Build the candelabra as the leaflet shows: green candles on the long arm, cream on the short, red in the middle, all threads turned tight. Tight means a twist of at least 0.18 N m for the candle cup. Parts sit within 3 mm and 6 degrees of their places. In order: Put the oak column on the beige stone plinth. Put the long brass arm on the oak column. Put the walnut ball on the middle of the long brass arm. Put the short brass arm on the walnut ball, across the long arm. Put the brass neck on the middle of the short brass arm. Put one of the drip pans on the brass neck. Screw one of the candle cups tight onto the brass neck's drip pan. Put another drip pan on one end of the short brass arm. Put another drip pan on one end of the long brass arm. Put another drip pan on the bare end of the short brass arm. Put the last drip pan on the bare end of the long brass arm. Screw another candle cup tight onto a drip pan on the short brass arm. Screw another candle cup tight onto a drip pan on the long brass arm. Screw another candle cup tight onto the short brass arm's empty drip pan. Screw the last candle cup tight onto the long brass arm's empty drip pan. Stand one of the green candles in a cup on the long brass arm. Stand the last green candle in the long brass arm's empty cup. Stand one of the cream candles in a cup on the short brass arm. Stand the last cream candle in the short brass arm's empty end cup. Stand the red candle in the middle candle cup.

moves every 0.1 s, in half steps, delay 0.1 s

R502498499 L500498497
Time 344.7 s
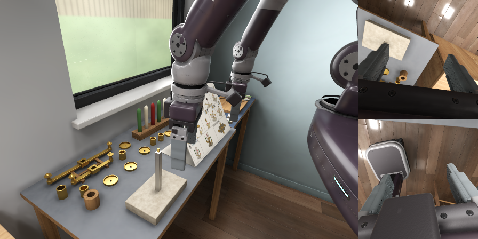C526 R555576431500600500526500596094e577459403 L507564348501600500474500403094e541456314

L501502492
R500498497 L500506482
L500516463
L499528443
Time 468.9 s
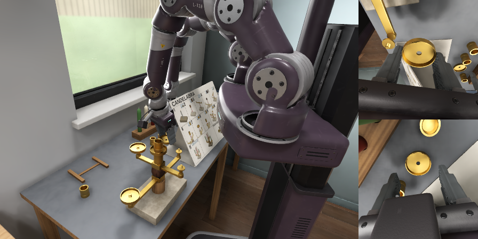C526 R492627498500600500597500526068e507502488 L496601423521596520435498576053e503481395

L559442427500526500500
L554446423500526500500
L543456416501526502500
L531468409501526502500
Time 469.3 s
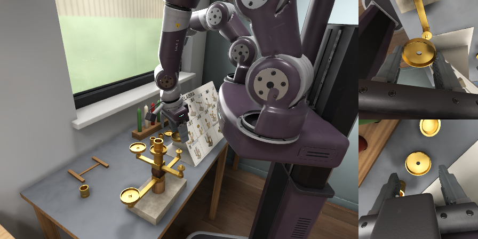C526 R492627498500600500597500526068e507502488 L507589409523596518449496586053e511468384

Re498500501 L521482399499524503500e517478439
L511494395494524506500
L504508402488522507500
R502498499 L503516419484520508500
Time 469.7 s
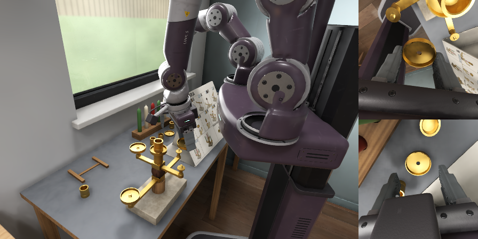C526 R492627497500600500597500526068e507502488 L512585389523596514465495594053e515462371

L502514452
L501506483495504503500
hold
hold
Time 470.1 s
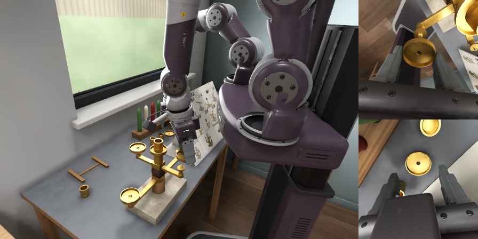C526 R492627498500600500597500526068e506502488 L511587378521598505474500596053e513463369

hold
hold
L500500496
L500500493
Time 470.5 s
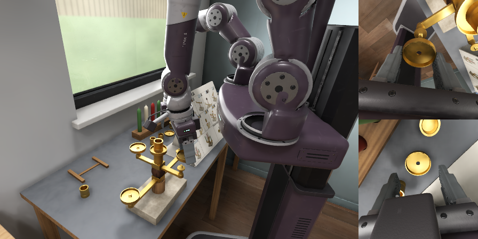C526 R492627497500600500597500526068e507502488 L512587378520598505474500596053e513463369

hold
hold
hold
L493512497
L485524495
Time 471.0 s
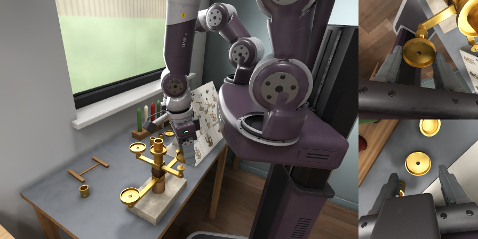C526 R492627497500600500597500526068e507502488 L511587377520598505474500596053e512463369

L485526495
L492522495
L498518497
L502514499
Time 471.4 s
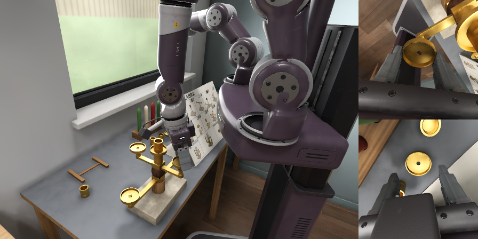C526 R492627497500600500597500526068e506502488 L509593377521598505474500597053e508468369

L503512498
L503516498
L503518498
L503516498
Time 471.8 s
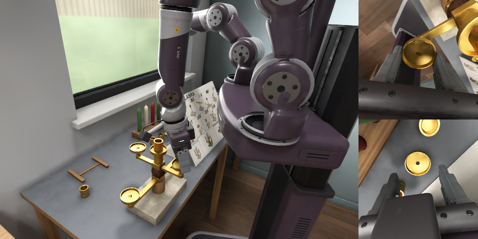C526 R492627498500600500597500526068e506502488 L508595377520598506474500596054e508470369

hold
hold
L501502497499500503500
L501500497497498507500
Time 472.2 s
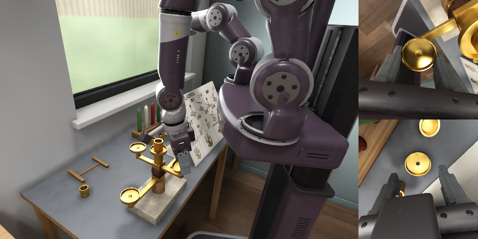C526 R492627498500600500597500526068e506502488 L509596377520598505474500597053e508471369

L501500497497496514500
L501500497495494519500
L501500497495494522500
L502500499493494523500e532496511
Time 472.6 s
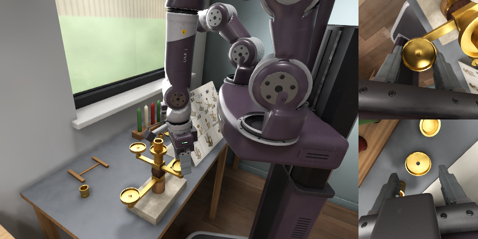C526 R492627498500600500597500526068e506502488 L509596377511599503471500596053e512470370

L502500499494494520500e520496521
L503500501495494519500
L503500501497496514500
L502500499497498511500
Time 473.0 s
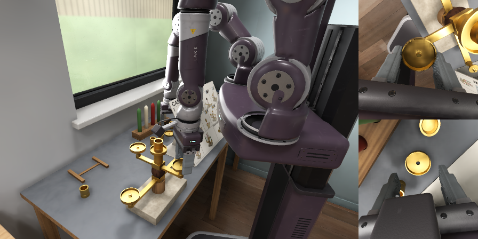C526 R492627498500600500597500526068e506502488 L509596377496600499467500594053e516469374

hold
hold
L502500499
L502504499
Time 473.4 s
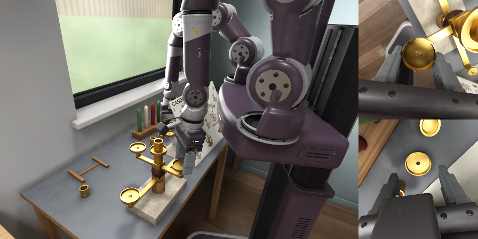C526 R492627497500600500597500526068e506502488 L508597377491600497466500594053e516470377

L502504499
L502502499
L502502499
hold
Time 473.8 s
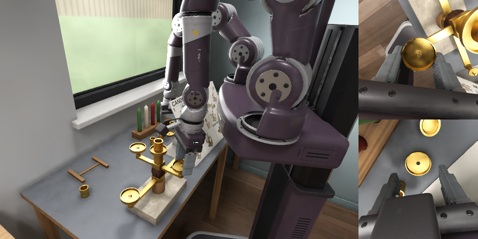C526 R492627498500600500597500526068e506502488 L508597377491600497466500594053e516470377

hold
L502504499500500500511
hold
L502502499
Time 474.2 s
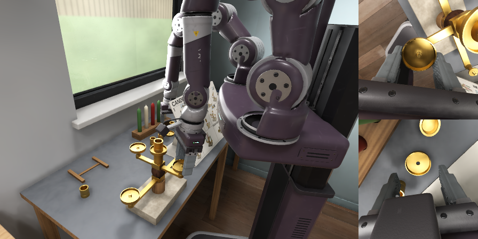C526 R492627498500600500597500526068e506502488 L509597377491600497466500594053e516471377

hold
R502504499 L501484497503498498500
R503518498 L498462497510494494500
R502532496 L486446492514486492480
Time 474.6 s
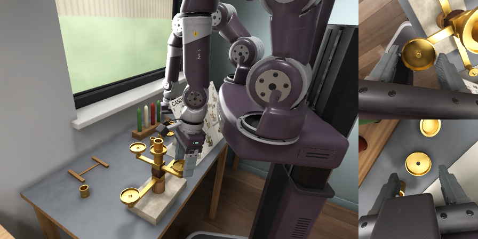C526 R492627498500600500597500526068e506502488 L508597377491600498466499594064e516470376

R501540497 L456446477514460492500e535466430
R501544497 L426452465514432492500
R502536499 L409466461509416492500
R500522500 L404480469505412492500
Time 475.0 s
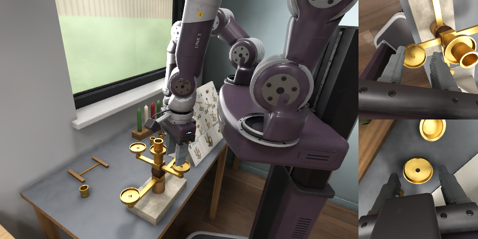C526 R492636497500600500597500526068e505511489 L500586374496600507441492581044e524463362

R500512500 L404502483504412491500
R500504500501500502460 L406520498504412491500
R502498499501500502460 L407540512502412492500
R503498498500500500460 L408552522502412492500
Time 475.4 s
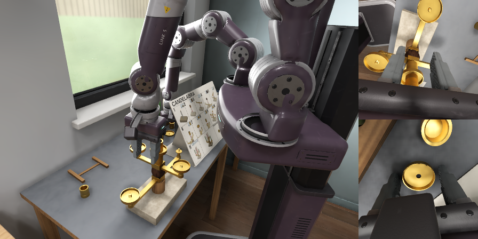C526 R492639498500600500597500526066e505514489 L479586371498600509405495530044e510465360

R502498499500500500490 L407558528502412492500
R499490498500500500490 L407560528502412492500
R500464496500500500490 L408560530502412492500
R496436493 L408558530502412492500
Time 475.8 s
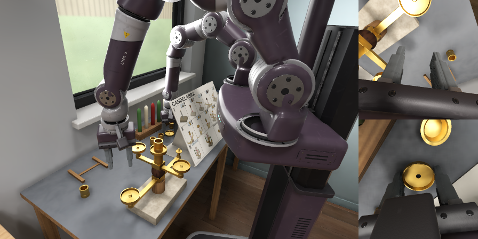C526 R492639497500600500597500526053e505513489 L460597376500600509406503467044e493479364

R482416483 L408558530502412492500
R468408470 L407560528499412491500
R458404462 L406560526498412492500
R457404460 L412562525493416497500
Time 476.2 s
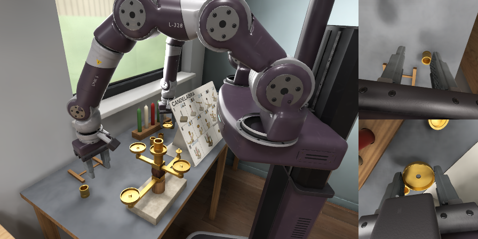C526 R488623494499600501597500526053e505499484 L440610382502600509444509418044e481497368

R458404462 L433566517488436503500
R458404462 L460562510486458504500
R463410457 L481538504490478503500
R466416451
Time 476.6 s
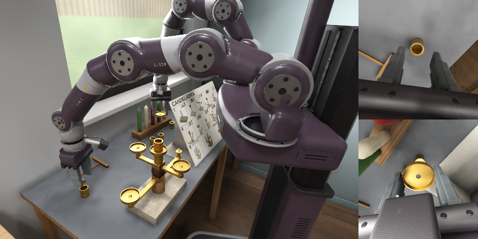C526 R479604486500600500597500526053e507483474 L426623386502600502488502401044e475519372

R472428442
R480440432 L503500501
R489454423
R497466413
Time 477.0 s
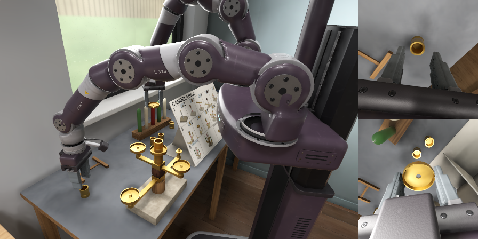C526 R473588475500600500597500526053e510472464 L425625386501600500491500400044e475522373

R505478404
R511488395
R518498394
R526504396
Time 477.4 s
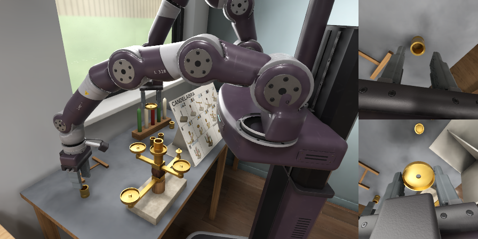C526 R473584455500600501597500526053e512468452 L425625387501600500491500400044e475522373

R535512404
R545520417
R560530429
R569538440
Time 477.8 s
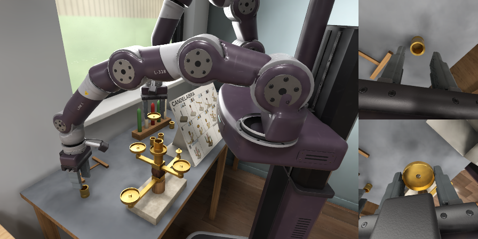C526 R480586436500600501597500526053e513468440 L425625387501600500491500400044e475522373

R581546451
R585554458
R580558466
R563554473
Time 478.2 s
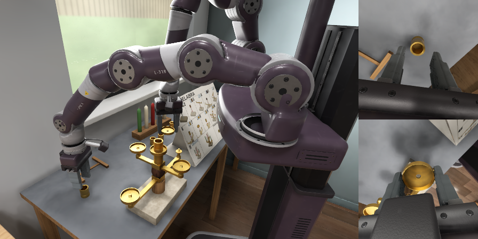C526 R495596425500600500597500526053e514472431 L425625387501600500491500400044e475522373

R537532487
R514510496
R504500500
hold
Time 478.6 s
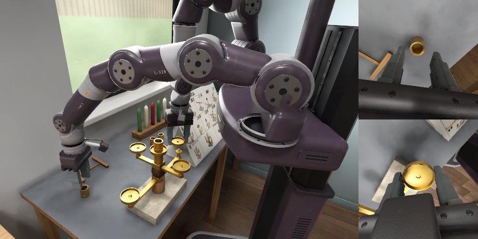C526 R504604422500600500597500526053e513477426 L425625386501600500491500400044e475522373

hold
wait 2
R503500501
L501496502
hold
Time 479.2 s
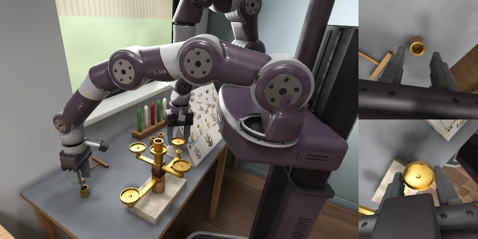C526 R504604422500600500597500526053e513477426 L425625387501600500491500400044e475522373

hold
R503498498e480498491 L503498501
R505500485
R507502473
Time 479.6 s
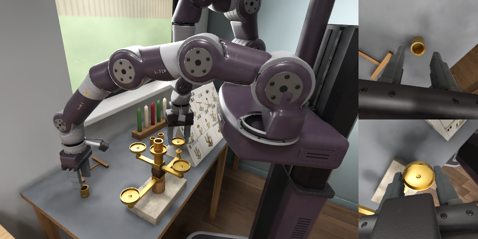C526 R504603421500600500597500526053e512477426 L425624387501600500491500400044e475522373

R510508473
R508510479
R504512488
R501512497
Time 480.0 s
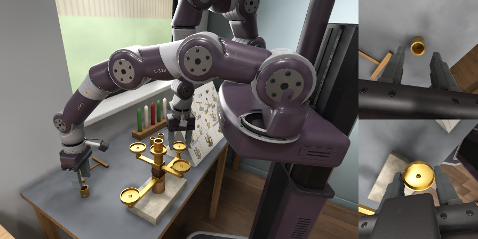C526 R505606416500600500597500526053e512479420 L425625387501600500491500400044e475522373

R501512502
R501512502
R503508501
R502504499
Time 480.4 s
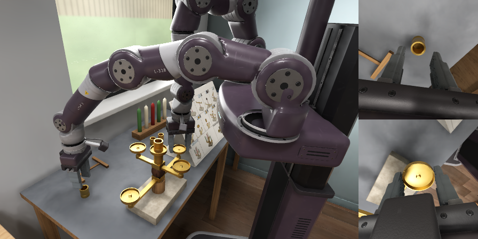C526 R505609416500600500597500526053e511482419 L425625387501600500491500400044e475522373

R502502499
hold
hold
R503498501500502500511
hold
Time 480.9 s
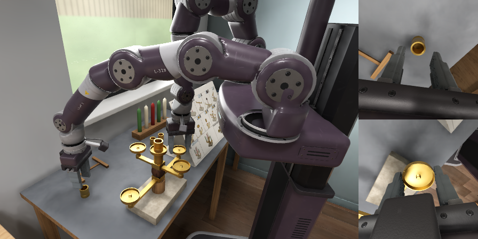C526 R505609416500600500597500526053e510483419 L425625387501600500491500400044e475522373

R503500501500500500500
hold
R498484501500498500500 L503508501
R497456502500496500500e509460511 L503524501e498512501
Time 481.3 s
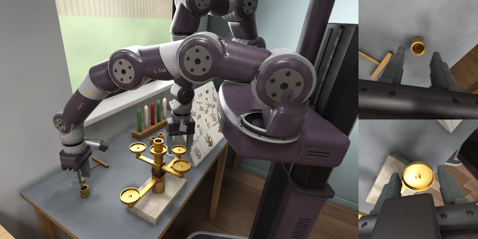C526 R505609416500600500597500525064e510483419 L425625387501600500491500400044e475522373

R480438510500482500480e515448526 L503538501e500540500
R451436520500458500500e511450542 L503546501e506556499
R428440532500440500500 L503544501e510554497
R418442535502432499500 L500532500e508540498
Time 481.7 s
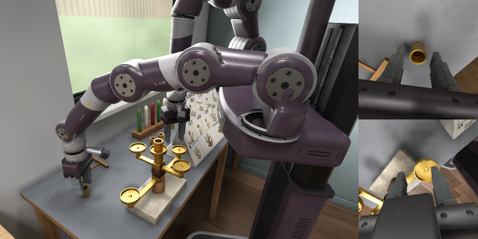C526 R498597419500600500590500545044e513473424 L425633387501600500491500400044e475530373

R417444536503428501500 L500518500e506526499
R420448539503428501500 L502508499e503512498
R427456542502428499500 L503500501501500502460e502504499
R436472545502428499500 L504498500501500502460
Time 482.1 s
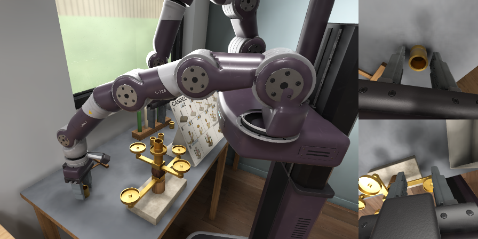C526 R481586426500600500556500583044e512467434 L425637387501600500491501400044e476535373

R447490548501428502500 L502498499500500500467
R460508554501428502500
R475524559501428502500 L503482501
R488542566501428502500 L505456501501496502500
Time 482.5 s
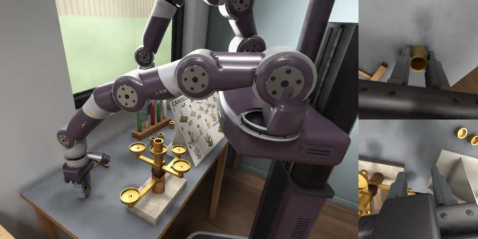C526 R471585437500600499507501600044e508468440 L425637387501600501491501400028e476536372

R499556568501428502500 L513430502501476502500
R508568572503428501500 L529416506500448500500
R514574573503428501500 L540412509499426498500
R515576575500428500500 L546414510499414498500
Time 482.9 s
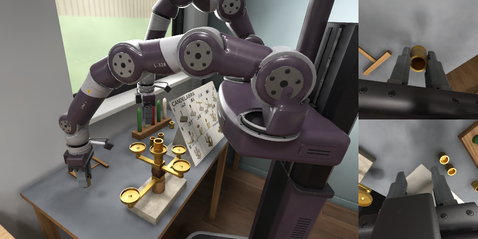C526 R470598451500600500456500590044e501476449 L428623388499600501516501401028e476519373

R513576576500428500500 L547416509501412497500
R512578574501428502500 L547418509501412497500
R512576563502438503500 L547418509501410497500
R511574545501456502500 L546416507501410497500
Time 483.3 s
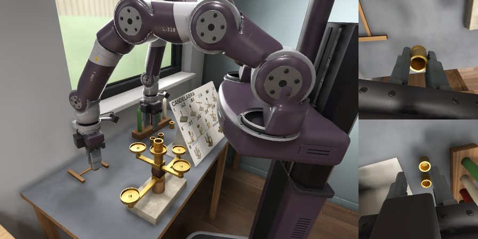C526 R472614467501600499418501557044e496490461 L438606390499600501572501430028e480497375

R507556524503476501500 L549420508501412497500
R505528509503490501500 L555430509501412497500
L562444509499410498500
R502498499 L570456512499410498500e546452507
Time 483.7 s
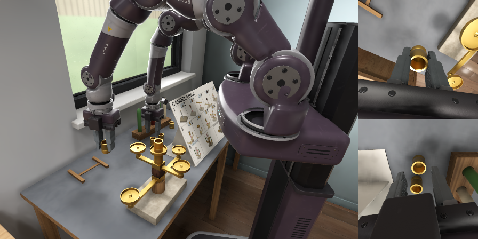C526 R473624471501600499410501543044e494500466 L448591392500600501599500487028e488481376

L578470516502410499500e547460509
L586484518502412499500e544466511
L582498516501418497500e535476516
L574512514499428498500e525490518
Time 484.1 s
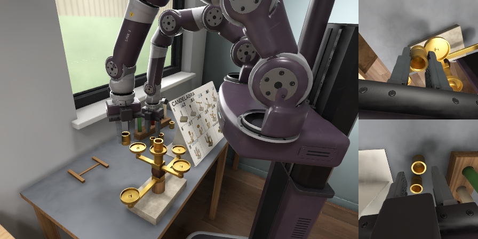C526 R473624471500600500410500543044e494500466 L464586395499600501587500549028e498471377

L553514510499450498500e514500515
L525506503502476499500e506500506
L508500498502494499500e500500500
L501498497e498502501
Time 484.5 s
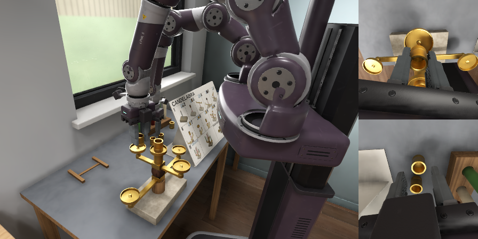C526 R473624471500600500410500543044e494500466 L473589397500600500568500573028e502470380

Le498502501
hold
L501498502
L494502506501492502500
L487508513501484502500
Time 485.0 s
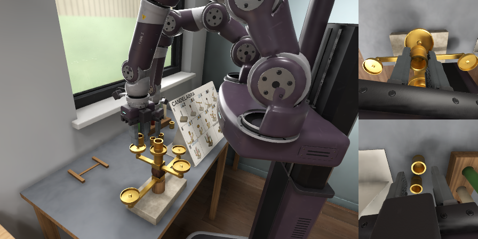C526 R473624471500600500410500543044e494500466 L473589397500600500569499573028e502470380

L489512509
L497514502
L503512498
L503506498500504500500
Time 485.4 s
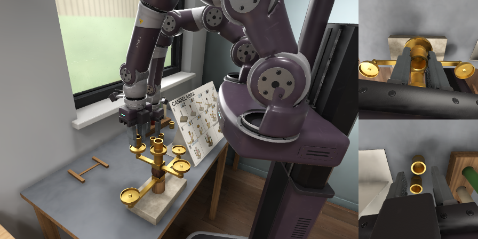C526 R473624471500600500410500543044e494500466 L470591399500600501563500577028e500473381

L503506498500526500500
L503506498500552500500
L503506498500582500500
L502506496500604500500
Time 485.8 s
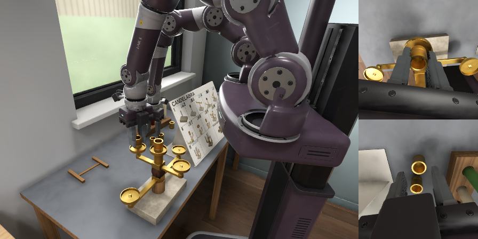C526 R473624471500600500410500543044e494500466 L471592399499600501576500565028e500473382

L501506497500614500500
L501506497500616500500
L501506497498616501500
L501506497500616500500
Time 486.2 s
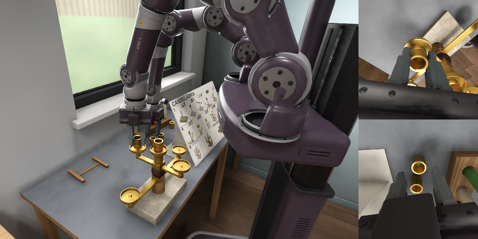C526 R473624471500600500410500543044e494500466 L471592399500600501600500492028e500473381

L502506499500616500500
L500500500501616502500
L500500500501616502500
L500500500501614502500
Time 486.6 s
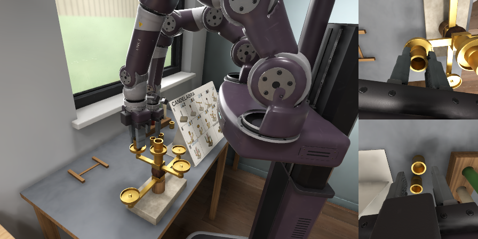C526 R473624471500600500410500543044e494500466 L471592399501600501560500420028e500474382

L500498500501614502500
L500498500501616502500
L502498499500616500500
L502498499500616500500
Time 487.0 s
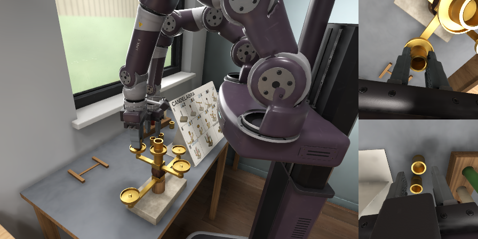C526 R473624471500600500410500543044e494500466 L471593399501600500480500402028e500474382

L502498499501614502500
L502498499500614500500
L502498499500616500500
L502498499500616500500
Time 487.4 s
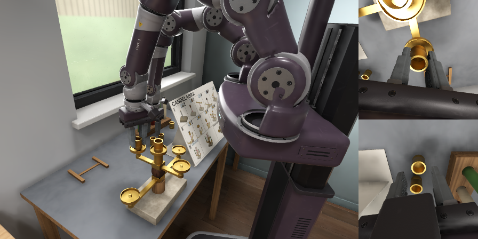C526 R473624471500600500410500543044e494500466 L471593399501600500414501449028e500474382

L502498499500614500500
L502498499500614500500
L502498499500616500500
L502498499500616500500
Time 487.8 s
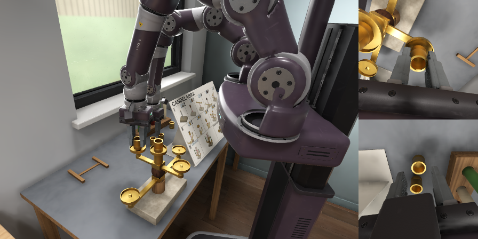C526 R473624471500600500410500543044e494500466 L471593399500600499405501531028e500474382

L502498499500616500500
L502498499500614500500
L502498499500614500500
L502498499500612500500
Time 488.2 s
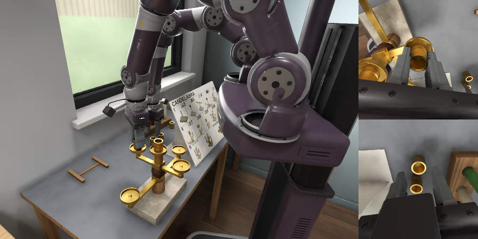C526 R473624471500600500410500543044e494500466 L471593399500600500460500591028e500474382

L502498499500594500500
L502498499500572500500
L502498499500540500500
hold
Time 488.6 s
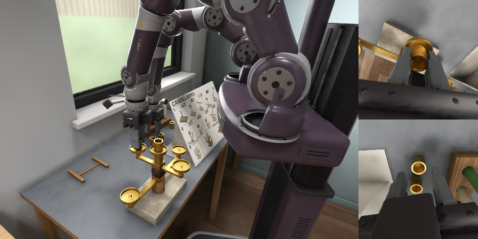C526 R473624471500600500410500543044e494500466 L471593399500600500527500596028e500474382

hold
hold
L499498498500474500510
L499498498500446500508
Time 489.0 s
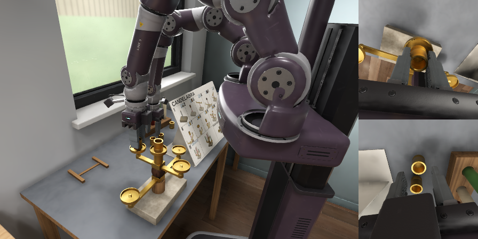C526 R473624471500600500410500543044e494500466 L471593399500600500533500595028e500474382

L501498497500416500500
L503498498500396500500
L503498498500388500500
L502500499500386500500
